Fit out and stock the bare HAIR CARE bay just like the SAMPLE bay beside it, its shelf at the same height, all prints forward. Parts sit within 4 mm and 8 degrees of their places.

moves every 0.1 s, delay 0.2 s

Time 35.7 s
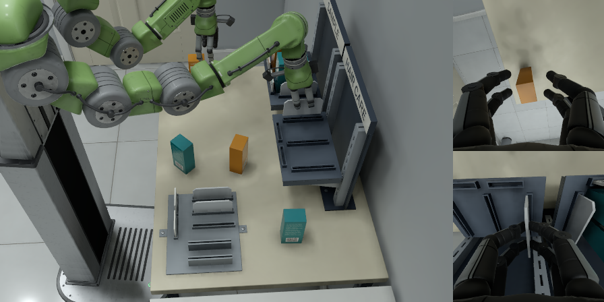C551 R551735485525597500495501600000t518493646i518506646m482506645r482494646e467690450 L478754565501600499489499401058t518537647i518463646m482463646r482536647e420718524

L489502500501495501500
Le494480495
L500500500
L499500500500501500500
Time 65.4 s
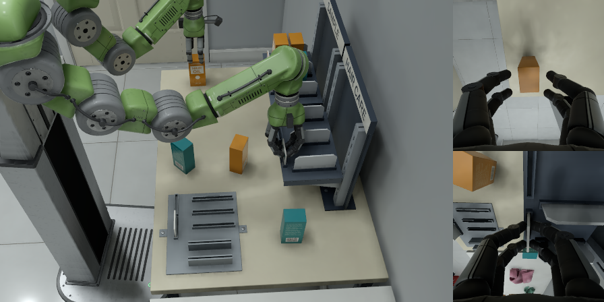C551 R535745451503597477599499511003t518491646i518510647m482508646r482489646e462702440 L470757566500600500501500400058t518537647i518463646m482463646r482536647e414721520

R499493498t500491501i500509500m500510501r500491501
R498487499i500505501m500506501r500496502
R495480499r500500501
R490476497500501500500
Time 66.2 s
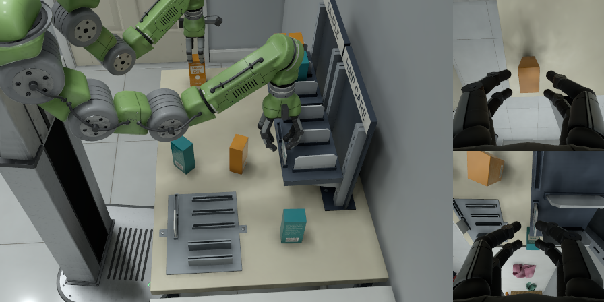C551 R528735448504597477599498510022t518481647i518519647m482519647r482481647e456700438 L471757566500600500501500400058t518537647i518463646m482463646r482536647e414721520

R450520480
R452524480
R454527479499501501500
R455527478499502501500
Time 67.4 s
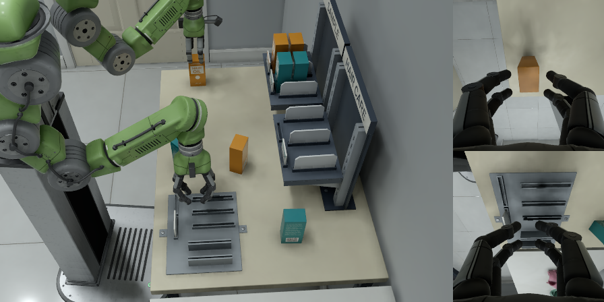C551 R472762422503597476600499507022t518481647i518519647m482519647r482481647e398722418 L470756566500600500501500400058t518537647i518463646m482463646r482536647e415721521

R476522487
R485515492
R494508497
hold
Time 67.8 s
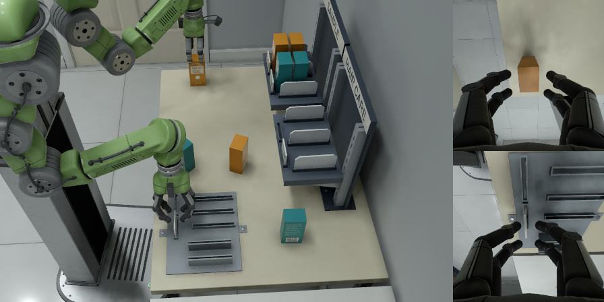C551 R462771416502597476600499507022t518481647i518519647m482519647r482481647e386723416 L470756566500600500501500400058t518537647i518463646m482463646r482536647e415721521

R500500500
hold
hold
R500508500500501500500t500505500i500494500m500495500r500505500
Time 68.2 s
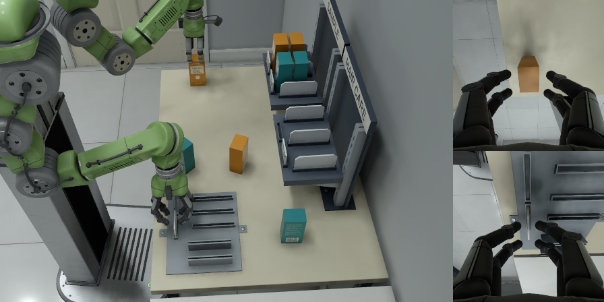C551 R461772416502597476600500506022t518481647i518519647m482519647r482481647e385723416 L470756566500600500501500400058t518537647i518463646m482463646r482536647e415721521

R500517500
R500519500t500505500i500494500m500495500r500505500
R500515500500500500500t500505500i500494500m500494500r500505500
R500509500t500505500i500494500m500495500r500505500
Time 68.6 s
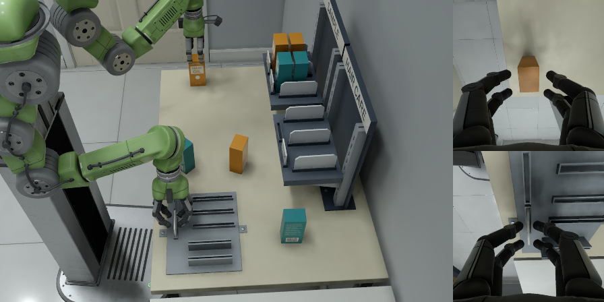C551 R461776416501597476600500506013t518485647i518515647m482515647r482485647e386724416 L470756566500600500501500400058t518537647i518463646m482463646r482536647e415721521

Rt500505500i500494500m500494500r500505500
Rt500505500i500493500m500494500r500506500
Rt500505500m500494500r500506500
Rt500502499i500496498m500498499r500502499
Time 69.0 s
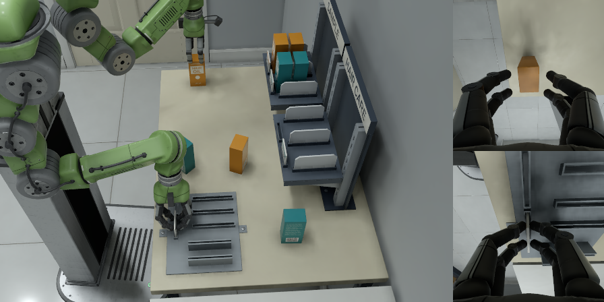C551 R461779416501597475600500506002t518490647i518509647m482509647r482490647e385725416 L470756566500600500501500400058t518537647i518463646m482463646r482536647e415721521

Rt500514492i500479488m500480489r500519489
Rt500525484i500463474m500465475r500535476
R499498500t500533477i500456463m500457464r500543465
R499493500m500458466r500542467
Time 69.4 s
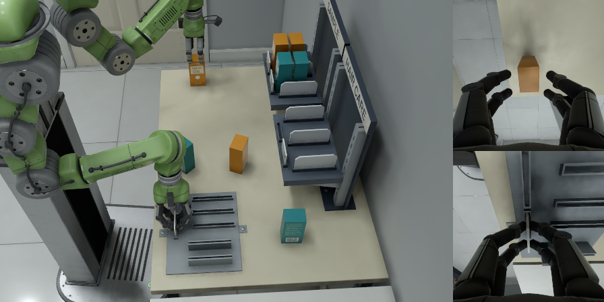C551 R461779416501597476600500506000t518493646i518507647m482507646r482493646e385725416 L470756566500600500501500400058t518537647i518463646m482463646r482536647e415721521

R500486500t500531479
R505480503
R512477508
R524477518
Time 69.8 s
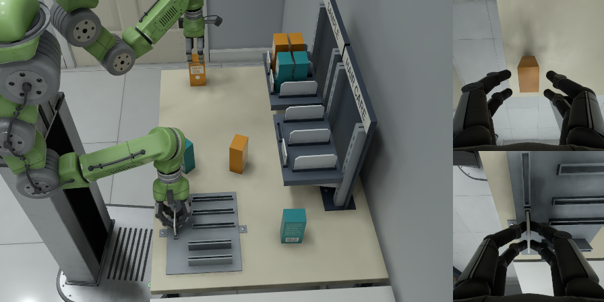C551 R462774416501597476600500506000t518493646i518506646m482506646r482493645e387724416 L470756566500600500501500400058t518537647i518463646m482463646r482536647e415721521

R536479526
R542481532
R544481533
R543479533e551485518 Le500501500
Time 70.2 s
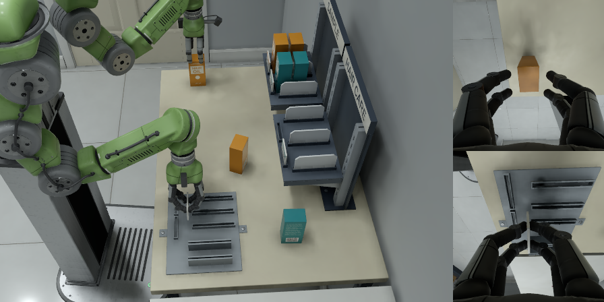C551 R475766426501597475600500506000t518493646i518506646m482506646r482493645e403724419 L470756566500600500501500400058t518537647i518463646m482463646r482536647e414721521

R542478533
R540476533
R540475533
R539473532
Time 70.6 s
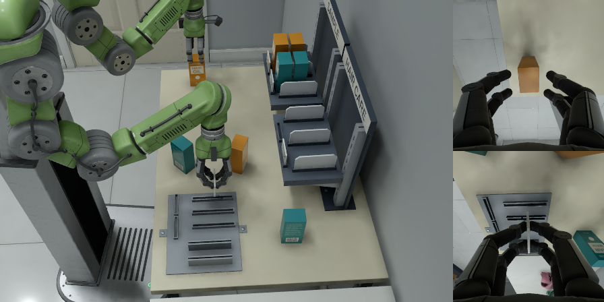C551 R493758440501597475600501505000t518493646i518506646m482506646r482493645e423718427 L471756566500600500501500400058t518537647i518463646m482463646r482536647e415721521

R539472532
R538472532
R538472533
R539475534
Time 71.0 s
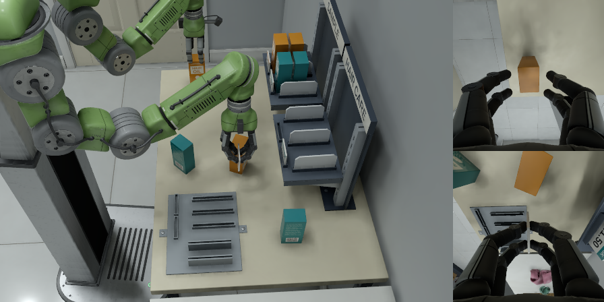C551 R509747453501597475600501505000t518493646i518506646m482506646r482493645e442707437 L470757566500600500501500400058t518537647i518463646m482463646r482536647e414721521

R540480533
R540488532
R537496528
R528501520
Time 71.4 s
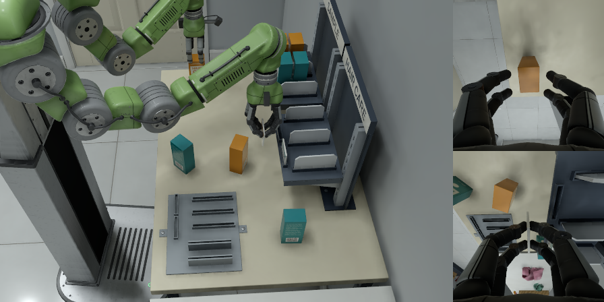C551 R526739467500597475600501505000t518493646i518506646m482506646r482493645e459697448 L470757566500600500501500400058t518537647i518463646m482463646r482536647e414721521

R518503512
R507503504
hold
R498500498
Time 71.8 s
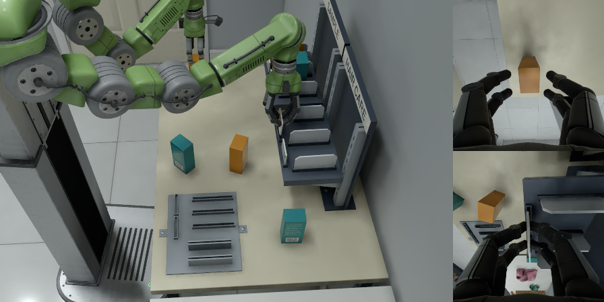C551 R535739474500597475600501505000t518493646i518506646m482506646r482493645e467690453 L471757566500600500501500400058t518537647i518463646m482463646r482536647e414721520

hold
hold
hold
hold
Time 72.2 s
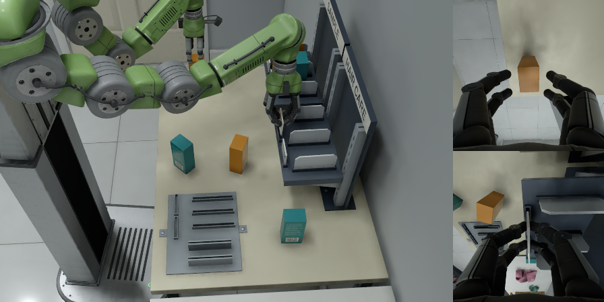C551 R534740474501597475600500506000t518493646i518506646m482506646r482493645e466690453 L470756566500600500501500400058t518537647i518463646m482463646r482536647e414721520

hold
hold
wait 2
R498499499
hold
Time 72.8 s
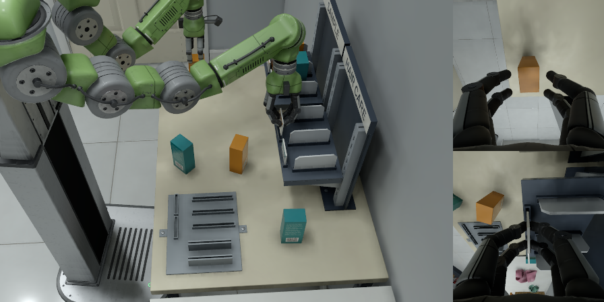C551 R534740474501597475600500506000t518493646i518506646m482506646r482493645e466690453 L470757566500600500501500400058t518537647i518463646m482463646r482536647e414721520

hold
R498502499500500499500
R498505498501499498500
R498508498
R499509499
R499509499
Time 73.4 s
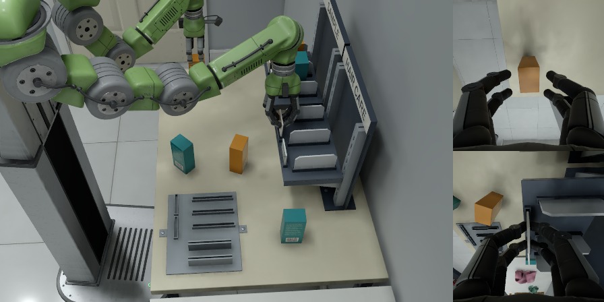C551 R534742474503597476600498506000t518493646i518506646m482506646r482493645e465693452 L470757566500600500501500400058t518537647i518463646m482463646r482536647e414721520

R499507499
R498504499
hold
hold
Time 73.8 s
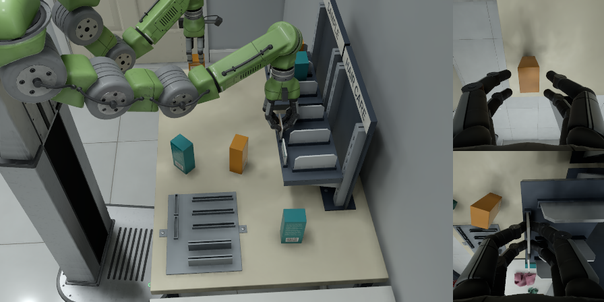C551 R534745474503597476600499506000t518493646i518506646m482506646r482493645e465693452 L471757566500600500501500400058t518537647i518463646m482463646r482536647e414721520

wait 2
R499499499
Rt500525484i500462472m500465475r500535476 L499500499t500498500i500502501m500502500r500498500
Rt500510495i500484492m500485493r500515493 L498507499500499500500t500495500i500505501m500505500r500495500
R499500499t500499500i500500501m500500501r500500501 L498516499500498500500i500505500
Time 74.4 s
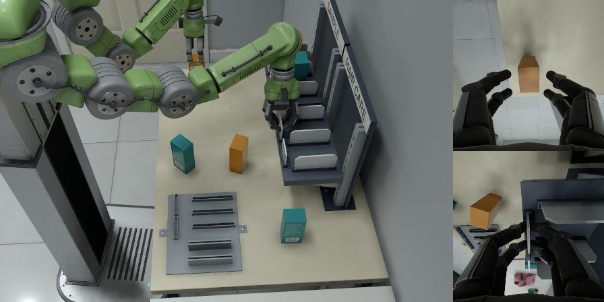C551 R534745474503597476600498506000t518493646i518506646m482506646r482493645e465694452 L470757566500600500501500400058t518537647i518463646m482463646r482536647e414721520

Rt500499500i500501500m500501500r500499500 L498519498500498500500t500495500i500505500m500505500r500495500
Rt500499499i500501499m500501499r500499499 L499517499t500495500i500505500m500505500r500495500
Rt500499499i500502499m500501499r500499499 L499510499t500495500i500505500m500505500r500494500
Rt500496499i500506499m500505499r500496499 Lt500495500i500505500m500505500r500494500
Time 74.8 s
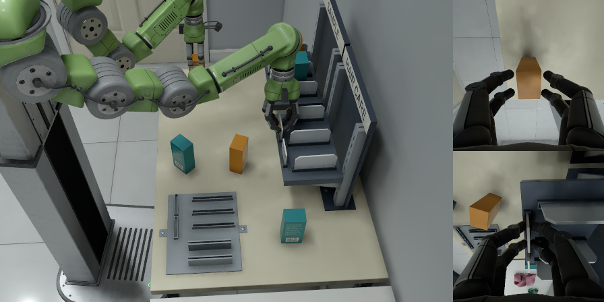C551 R535745474503597476600498506002t518491646i518509647m482509647r482491646e465693452 L470764566500600500503500400045t518530647i518469647m482469647r482531647e413725520

Rt500488501i500513500m500512500r500488500 Lt500495500i500505500m500505500r500494500
R498498499t500484501i500516500m500516500r500484500 Lt500495500i500502500m500505500r500499500
R499493499t500482501i500518500m500518501r500481501 Lt500499499i500502499m500502499r500497499
R499487499t500483500i500518500m500518501r500481501 Lt500496499i500508498m500507498r500492498
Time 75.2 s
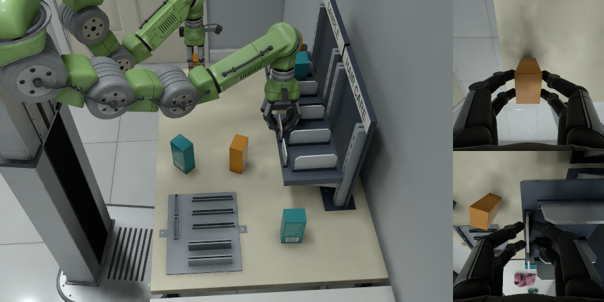C551 R535745474503597476600498506017t518483646i518516646m482516646r482484646e465693452 L470765566500600500503500400038t518526647i518472647m482473647r482527647e413725519

R497478497501496500500m500513500 Lt500492498i500514497m500511497r500486496
R494472493501491500500r500493500 Lt500490497i500515496m500514496r500485495
R488474482502484500500 L498493499
R482480469503479501500r500499500e481511478 L499486498501502500500r500486496e502499501
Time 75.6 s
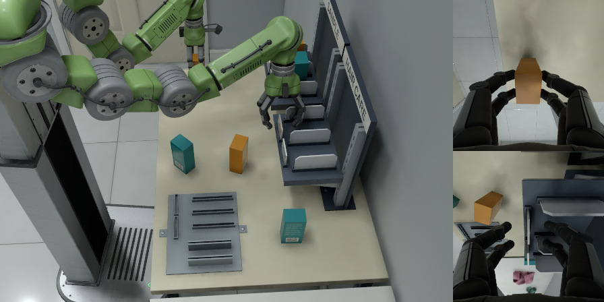C551 R534739473504597477599498510055t518464647i518535647m482535647r482464647e465693452 L470765566500600500503500400035t518525647i518474647m482474646r482525647e413725519

R479489456504474502500 L506476495501507500500
R481494448504471503500 L515469492500512500500
R486501444503469504500 L527470485500515500500
R491505443503468504500 L537473477500517500500
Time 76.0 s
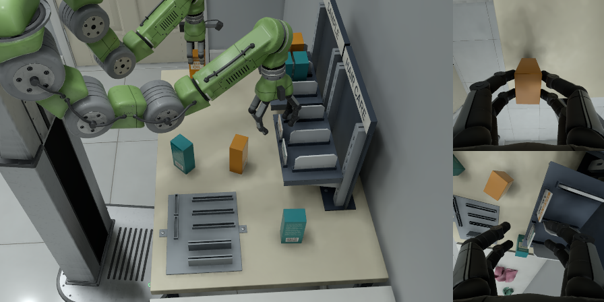C551 R527732458510598485589498545058t518463646i518537647m482537646r482463647e455699440 L473757565500600501494501400035t518524646i518474647m482474646r482525646e415722521

R497510444503467504500 L541479470500518500500
R501514445503468504500 L541482466500518499500
R506518448502469505500 L538483463500519499500
R509522451501470505500 L535482460500519499500
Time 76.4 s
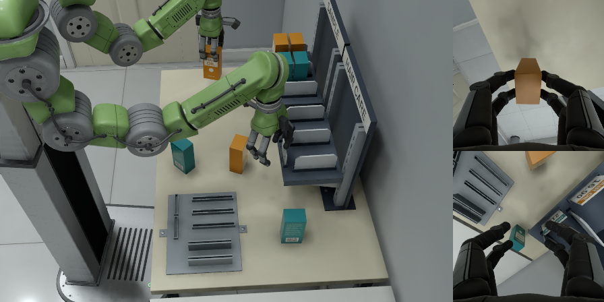C551 R526736436509599495560499580058t518463646i518537647m482537646r482463647e450703427 L489748554499600501470501405035t518524646i518474647m482474646r482525646e424713524

R514526455501471504500 L531481458500518499500
R519529459501472503500 L529480456499518499500
R522530466500475503500 L526479456499518499500
R523529473500479503500 L524477455499519499500
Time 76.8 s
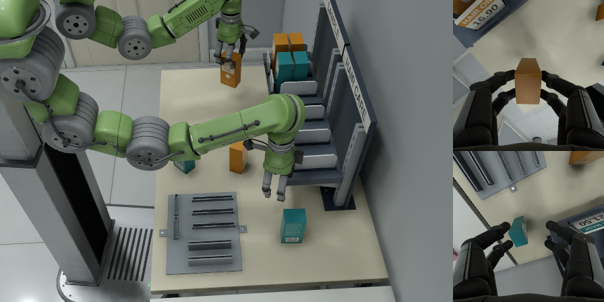C551 R532746417503600500523499597058t518463646i518537647m482537646r482463647e455703419 L503741537500600501446501416035t518524646i518474647m482474646r482525646e432706522

R519522483500485501500 L522476455500518499500
R512514490500491500500 L520474455500518500500
R505506497 L518472455499518500500
R501501499499499499500 L517471456499517499500
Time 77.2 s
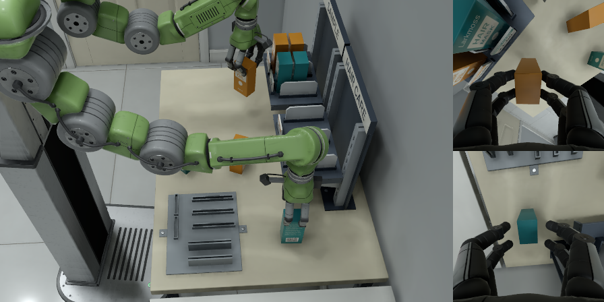C551 R540756409500600501500499600058t518463646i518537647m482537646r482463647e463699415 L513732519500600501426501433035t518524646i518474647m482474646r482525646e440697518

L517471456499516499500
R498499501 L517471456500517499500
R499499501500500500500 L519471456500516499500
L520471457499516499500
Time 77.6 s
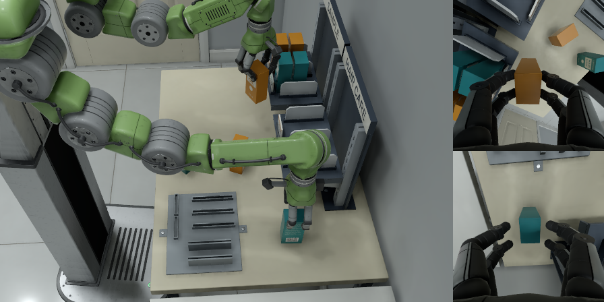C551 R540756409500600500499500600058t518463646i518537647m482537646r482463647e463699415 L520720501501600501412501452035t518524646i518474647m482474646r482525646e449686512

R499499500 L524472458499515500500
L528475460499515500500
L534482465499514499500
L540491471499513499500
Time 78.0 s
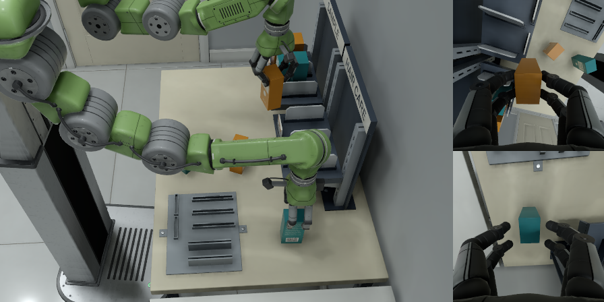C551 R540757409500600500499500600058t518463646i518537647m482537646r482463647e463699415 L531710483500600501404501473035t518524646i518474647m482474646r482525646e461675503

L542502481499511499500
L541510491499510498500
L531513499499508498500
L519510502499505498500
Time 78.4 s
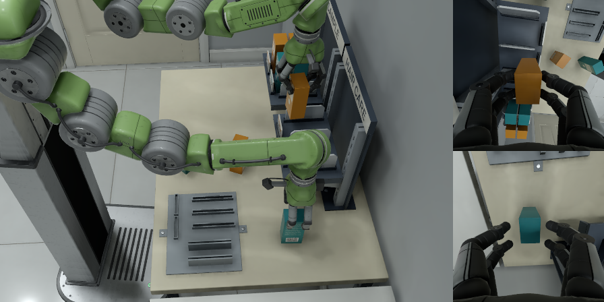C551 R540757409500600500499500600058t518463646i518537647m482537646r482463647e463699415 L547710474500600501401500489035t518524646i518474647m482474646r482525646e477671497

L508505503
hold
L498499502500500499500
hold
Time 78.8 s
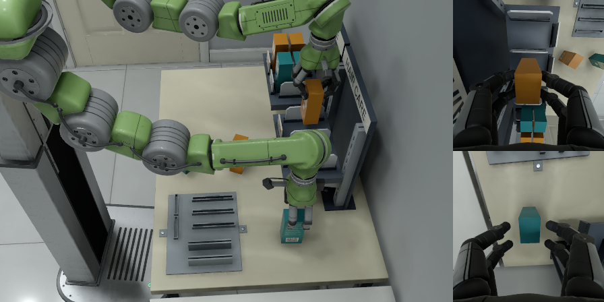C551 R540757409500600500499500600058t518463646i518537647m482537646r482463647e463699415 L553713474501600500400501494035t518524646i518474647m482474646r482525646e481671496

hold
hold
hold
hold
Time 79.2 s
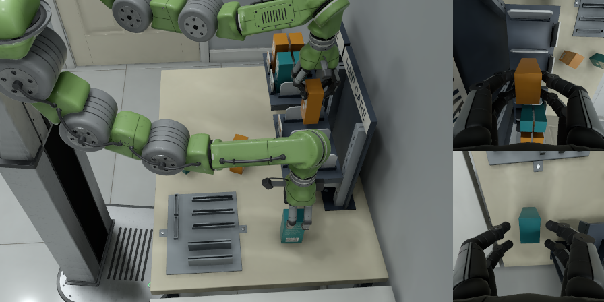C551 R540757409500600500499500600058t518463646i518537647m482537646r482463647e463699415 L553713474502600500400502494035t518524646i518474647m482474646r482525646e481672496

hold
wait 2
R499499502 L497499502
hold
hold
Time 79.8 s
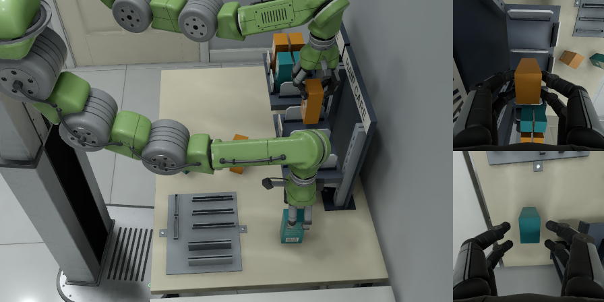C551 R540757409500600500499500600058t518463646i518537647m482537646r482463647e463699415 L553713474502600500400502494035t518524646i518474647m482474646r482525646e481672496

hold
L499504502
L500512502499501500500
L500521502
L500525502
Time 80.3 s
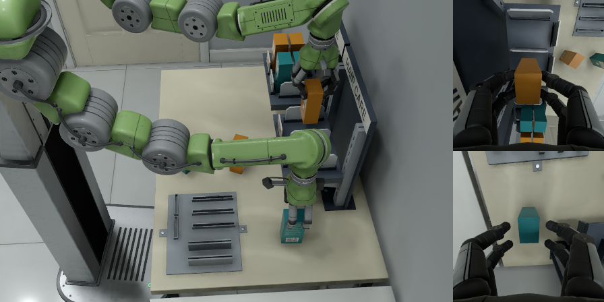C551 R540757409500600500499500600058t518463646i518537647m482537646r482463647e463699415 L553713474502600500400502494035t518524646i518474647m482474646r482525646e481672497

L499525501
L499522501
L498516501
L498510501
